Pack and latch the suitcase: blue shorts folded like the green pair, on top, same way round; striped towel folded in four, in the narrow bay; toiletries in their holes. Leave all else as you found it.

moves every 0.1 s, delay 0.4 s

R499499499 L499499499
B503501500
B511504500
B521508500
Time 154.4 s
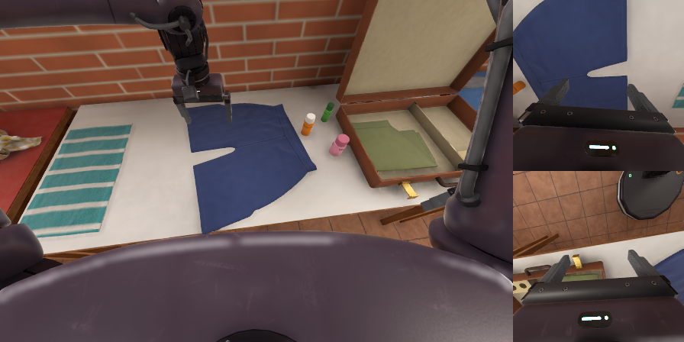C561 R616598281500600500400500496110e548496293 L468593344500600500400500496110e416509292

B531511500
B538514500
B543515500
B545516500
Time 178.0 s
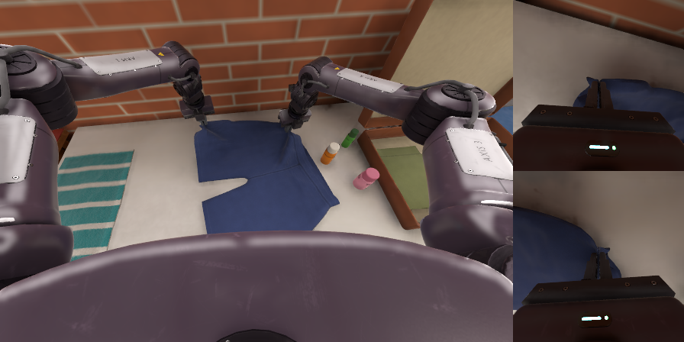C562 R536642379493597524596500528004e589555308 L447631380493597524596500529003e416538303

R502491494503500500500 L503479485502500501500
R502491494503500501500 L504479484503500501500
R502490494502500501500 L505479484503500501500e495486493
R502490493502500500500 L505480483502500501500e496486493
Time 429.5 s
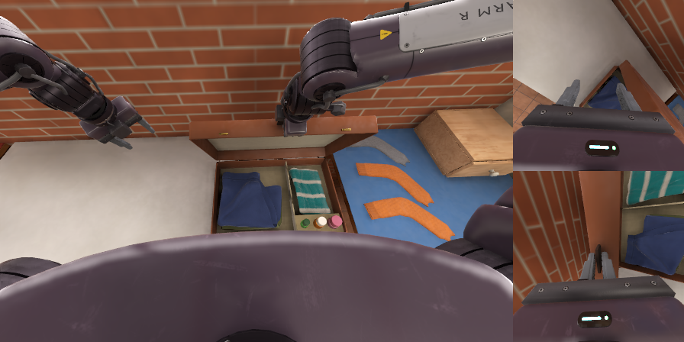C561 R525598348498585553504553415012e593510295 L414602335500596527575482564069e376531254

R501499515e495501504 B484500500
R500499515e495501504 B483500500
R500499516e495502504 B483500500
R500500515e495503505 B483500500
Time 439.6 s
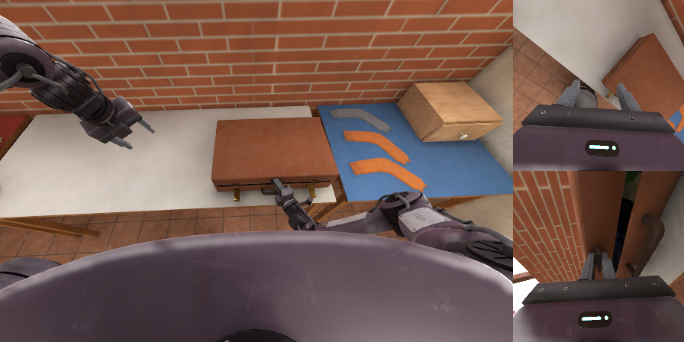C561 R525682337466530589509595471012e595603277 L414602335500596527575482564069e376531255

R501503499
R501503499
R501503499501500500500
R501503499
R501503500501500500500
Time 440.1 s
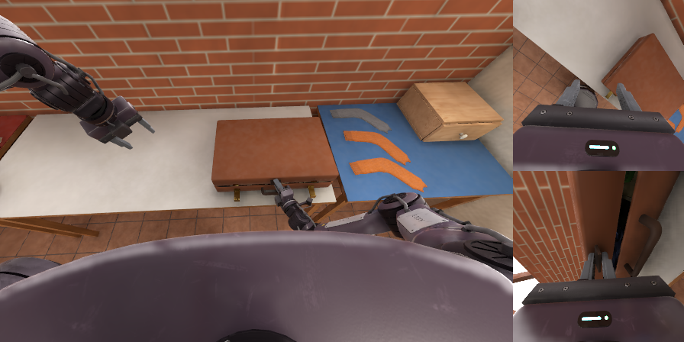C561 R525683337467529590509596472012e593605276 L414602335500596527575482564069e376531255

R501502500
R501502500501500500500
R501503500
R501503500501500500500
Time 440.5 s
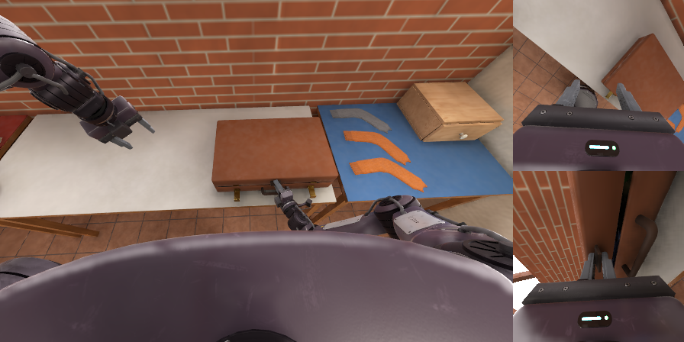C561 R525684337467528590509596473012e592606276 L414602335500596527575482564069e376531255

R501502500
R501502500501499500500
R501502500
R501502500501500500500
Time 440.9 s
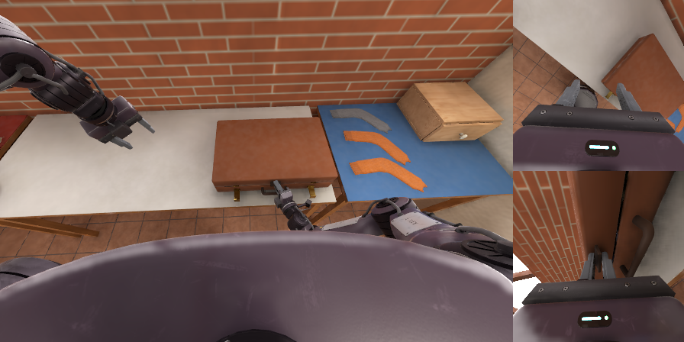C561 R525686337466527590509596475012e591607275 L414602335500596527575482564069e376531255

R501504499
R501505499500500500500
R501499500
hold
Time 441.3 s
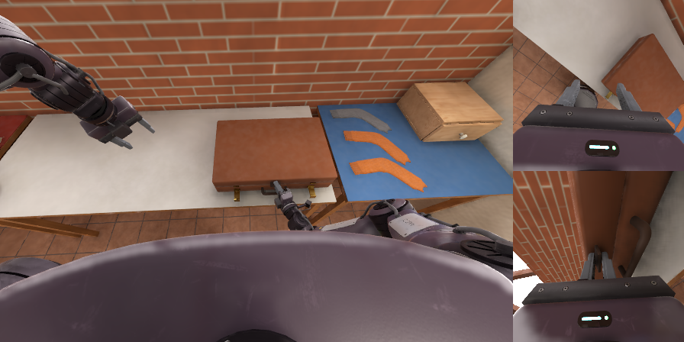C561 R525687337466525590509597476012e589608274 L414602335500596527575482564069e376531255

hold
R501500499
hold
hold
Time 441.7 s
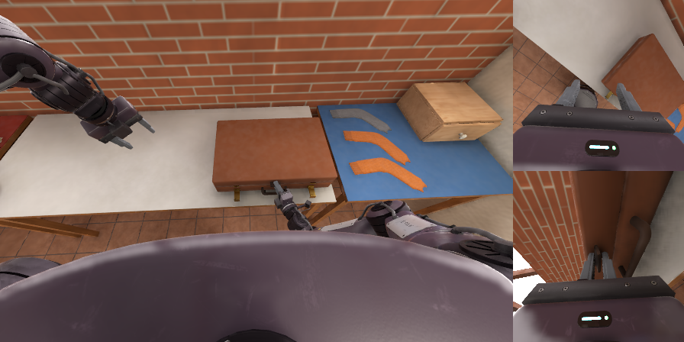C561 R525687337466524591509597478012e589609274 L414602336500596527575482564069e376531255

R501500492
R503499483500500500508e506503488
R507500476e510504482
R513500473500500500519e513503480
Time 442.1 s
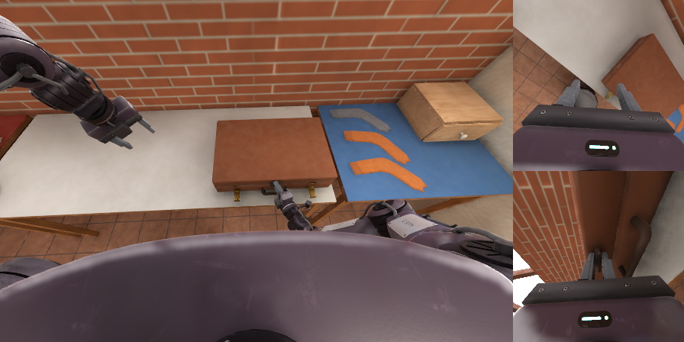C561 R525687336466525591509597477012e589608274 L414602335500596527575482564069e376531255

R522502475e515500480
R530504479500500500525e517497480
R534505486499501500500
R534505491498502500513
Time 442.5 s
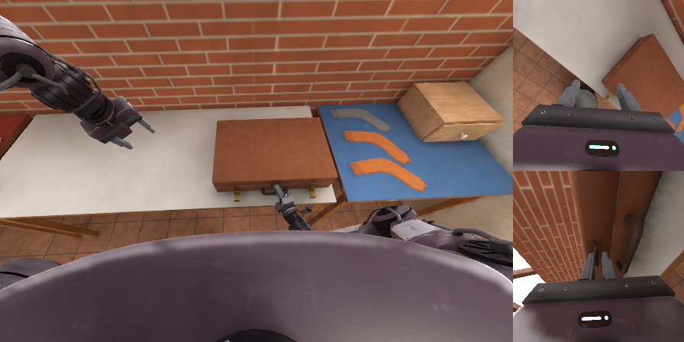C561 R526687330466525591509597477012e592609269 L414602335500596527575482564069e376531254

R534505494497503499500
R535506495496505499513
R535506496496505499500
R535507497496504499507
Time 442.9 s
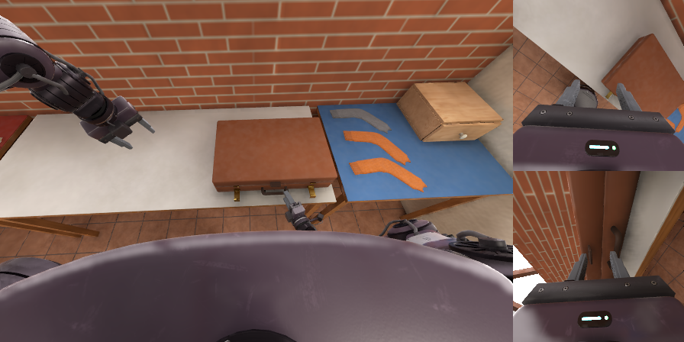C561 R538689322466526591509597476042e599608261 L414602335500596527575482564069e376531255

R535507499497503499500
R533507501499502499503e506495500
R529507505
R524507507500501500500
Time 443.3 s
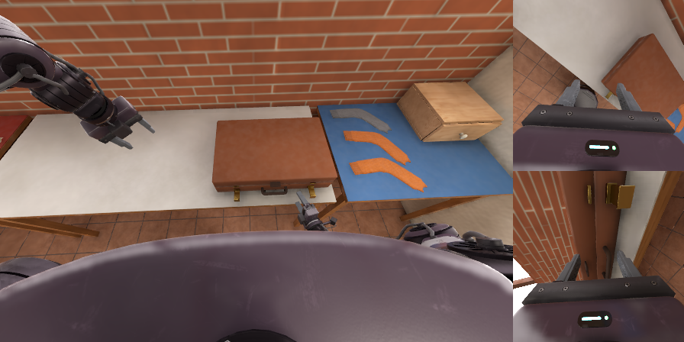C561 R553691320472531591509595470068e605604258 L414602335500596527575483564069e376531255

R518506506
R512504504
R506501502
hold
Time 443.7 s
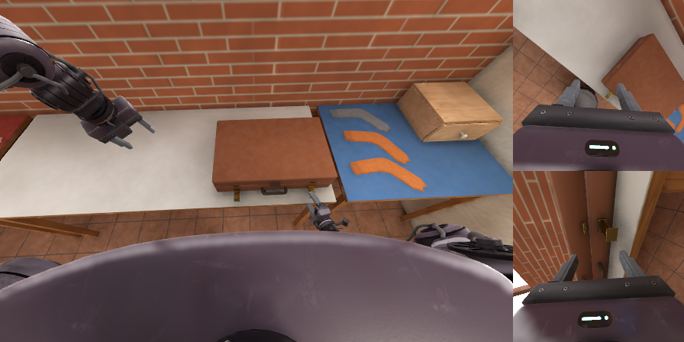C561 R567695321475534591509594467078e608602258 L414602335500596527575483564069e376531255

hold
hold
hold
hold
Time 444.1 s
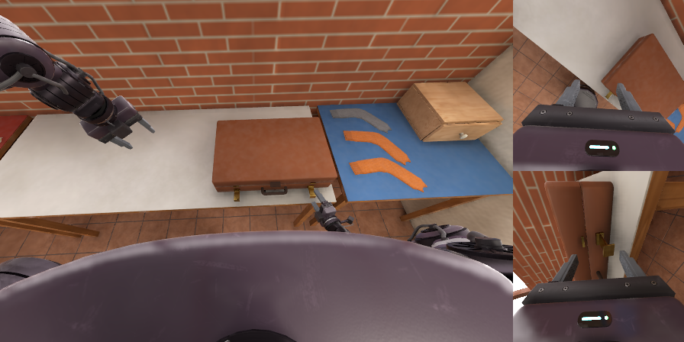C561 R572697323476534591509594467078e608602257 L414602335500596527575483564069e376531255

R499499500
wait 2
R500500499
hold
R500500500
R500501502
R500502504
R500503506
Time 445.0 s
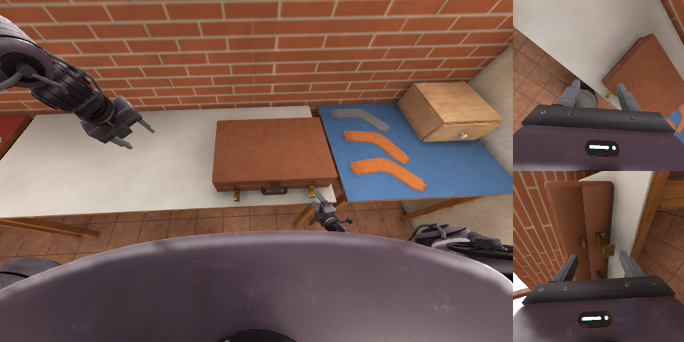C561 R572697323476534591509594467078e608602257 L414602335500596527575483564069e376531255

R500503507
R500501508
R500500508
R500500507
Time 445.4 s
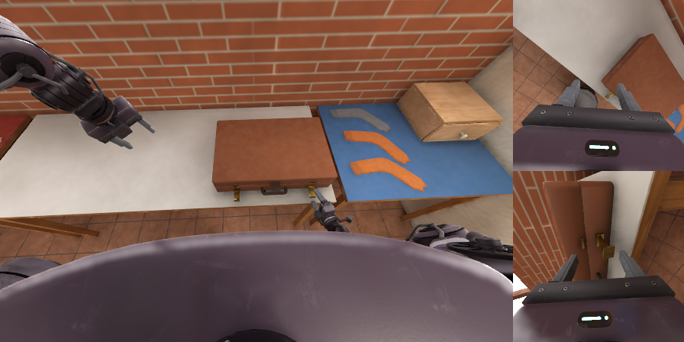C561 R572697325476534591509594467078e607603258 L414602335500596527575483564069e376531255

R500500505
R500499504
R500499502
hold
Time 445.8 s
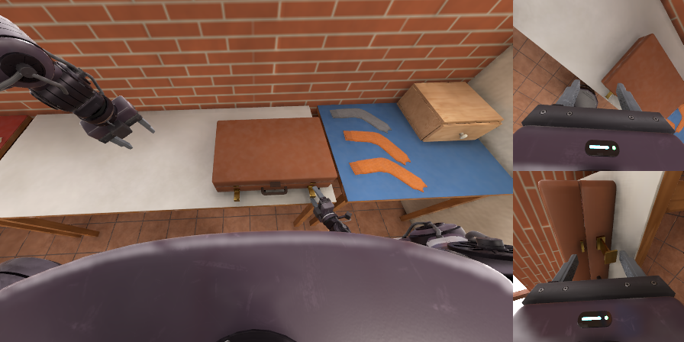C561 R572698329476534591509594467078e606603259 L414602335500596527575483564069e376531255

hold
R500498499500499500500
R500496500
R501493500
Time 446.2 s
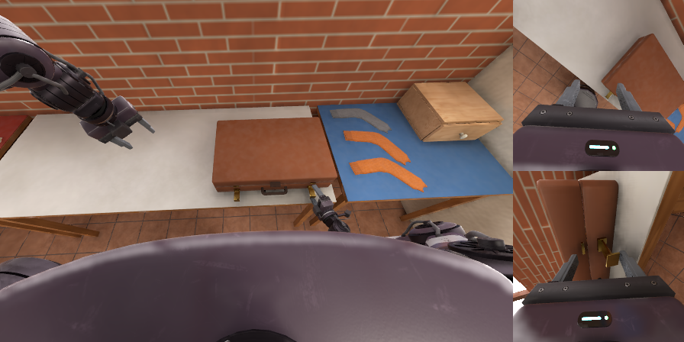C561 R572698331476534591509594467078e606603259 L414602335500596527575483564069e376531255

R501491501
R501490501
R500490500
R500491500
R500491500500500500500
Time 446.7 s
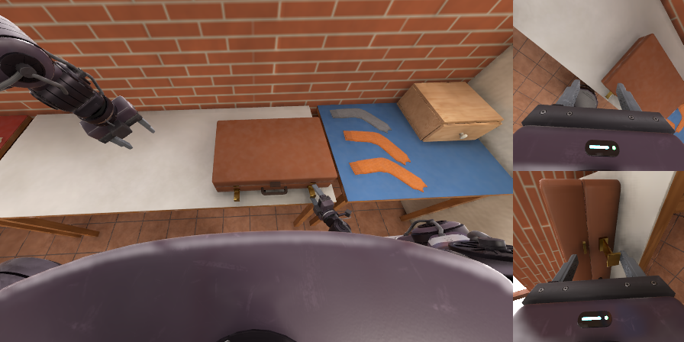C561 R572697331475534591509594467078e607602260 L414602335500596527575482564069e376531255

R500491501
R500491502e504493506
R500492503
R500492505
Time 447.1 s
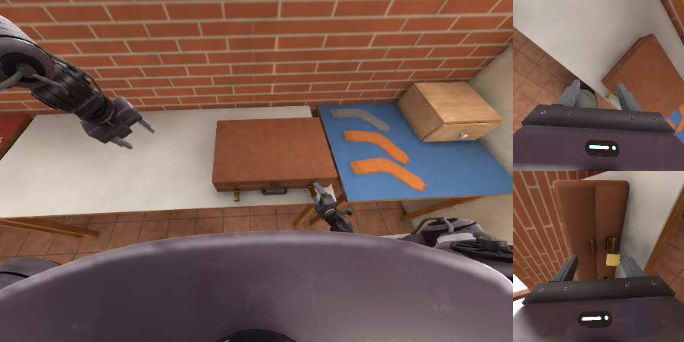C561 R572693331475534591509594467078e610599260 L414602335500596527575483564069e376531255

R499493505
R500493506
R500493506
R500494506
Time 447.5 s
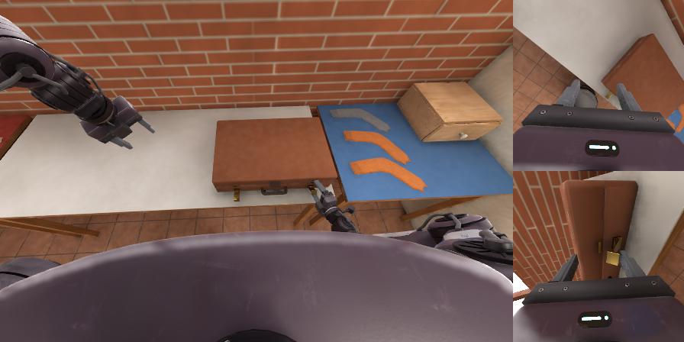C561 R572689333476534591509594467078e613596262 L414602335500596527575483564069e376531255

R499495505
R499495505
R500496504
hold
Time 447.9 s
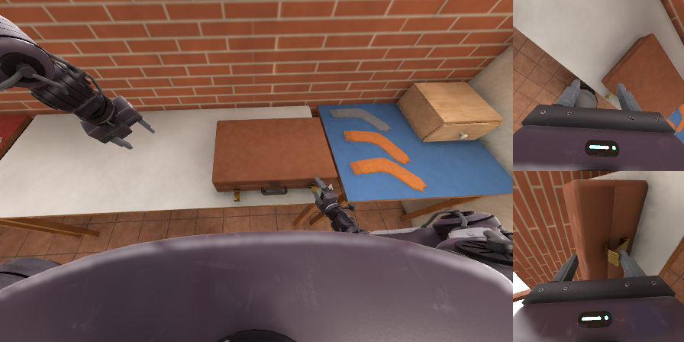C561 R572686335475534591509594467078e614594263 L414602335500596527575483564069e376531255

R500499500
hold
hold
hold
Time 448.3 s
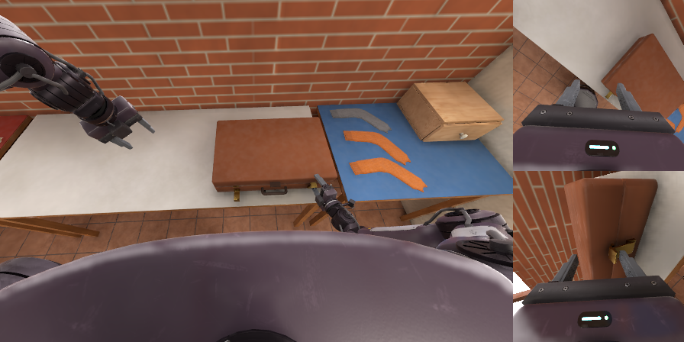C561 R572685338475534591509594467078e615592263 L414602335500596527575483564069e376531255

hold
R501499500
R500499501
R500499502
R500499501
R500498501
R500498501
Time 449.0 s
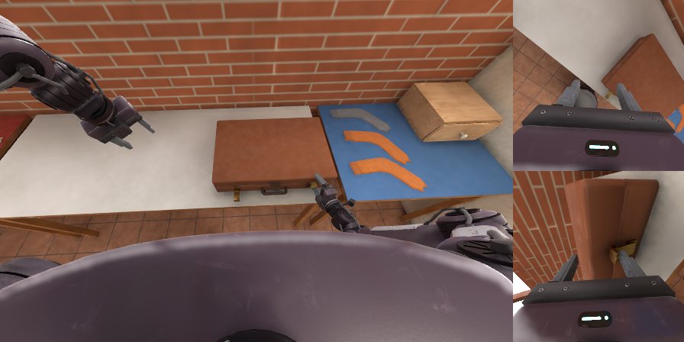C561 R572684338475534591509594467078e615592264 L414602335500596527575483564069e376531255

R500498502
R500498503
R500498504
R500498504
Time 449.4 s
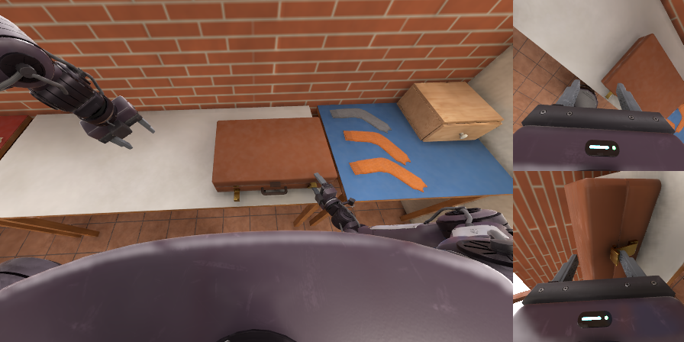C561 R572684339475535591509594467078e615592264 L414602335500596527575483564069e376531255

R500497505
R500497506501501501500
R500497507
hold
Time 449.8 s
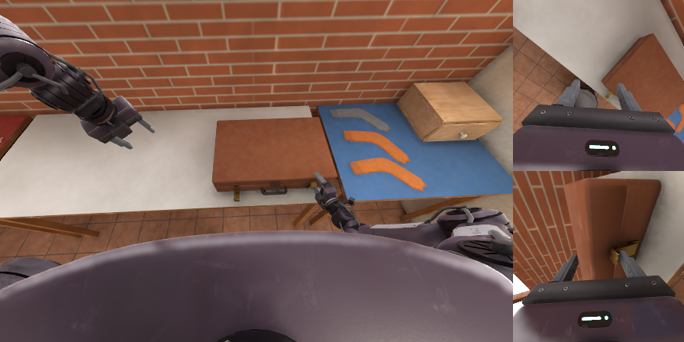C561 R572684340475535590509594466079e615592264 L414602336500596527575482564069e376531255

R499496507
hold
R500497506
hold
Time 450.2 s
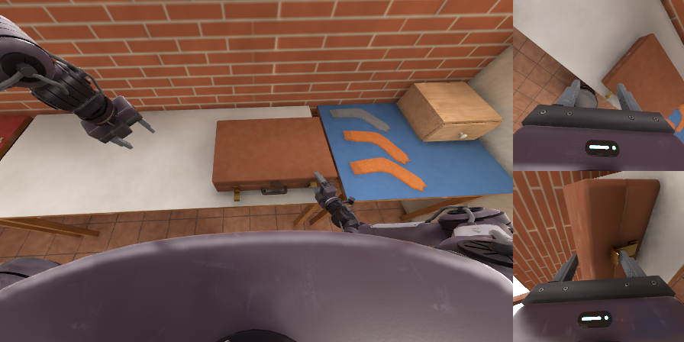C561 R572684340476536590509593465079e615591265 L414602336500596527575482564069e376531255

hold
hold
R500499502501500499500
R500501500499500499497
R500503499496500499497
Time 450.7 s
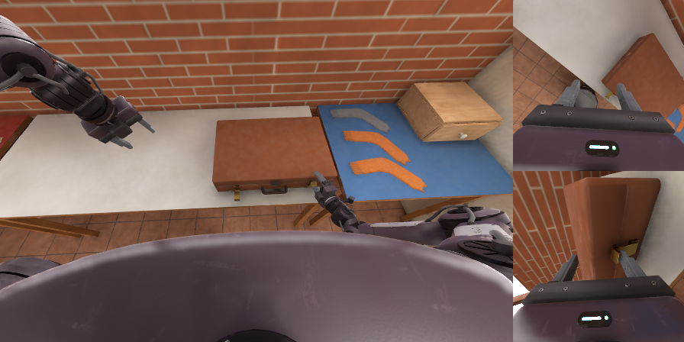C561 R572684341476536590508593465079e615591265 L414602336500596527575482564069e376531255

R500504499494500498496
R499504498494500498500
R500504498493500498500
R499503498493500499500
R500502500493500498496
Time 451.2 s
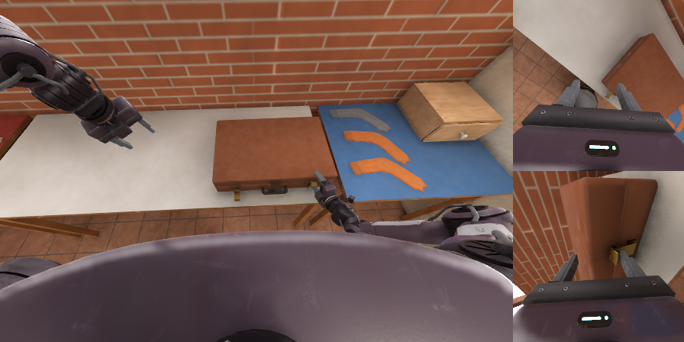C561 R572685341477541588510591461075e616590265 L414602335500596527575483564069e376531255

R500502501493500498500
R499501502494500499500
R500500502496500499500
R500500501497499499500
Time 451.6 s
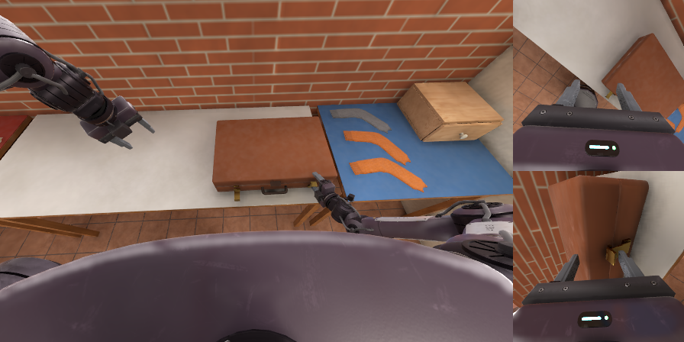C561 R571687341478550584512587452070e618587265 L414602335500596527575483564069e376531255

hold
R500499499500500500500
hold
hold
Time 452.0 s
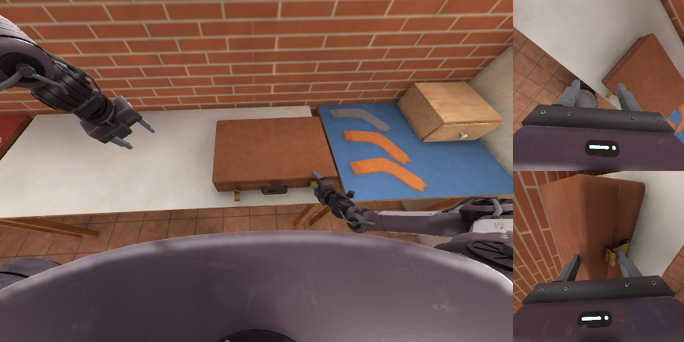C561 R571688342479557579514582445070e620584266 L414602335500596527575483564069e376531254

R500500499500500500496
R500501499500500500492
hold
hold
hold
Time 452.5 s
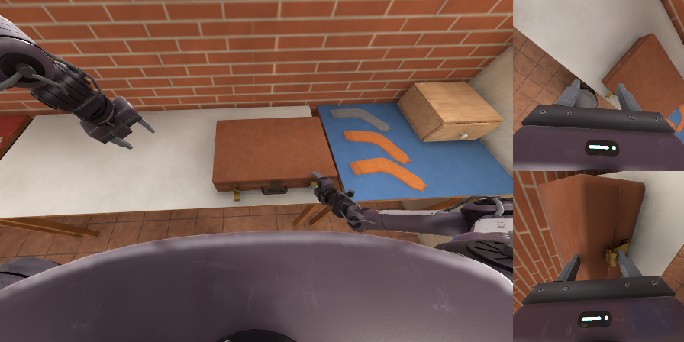C561 R571687342479557579515582444070e620583266 L414602335500596527575483564069e376531255

hold
hold
R500500499500500500491
hold
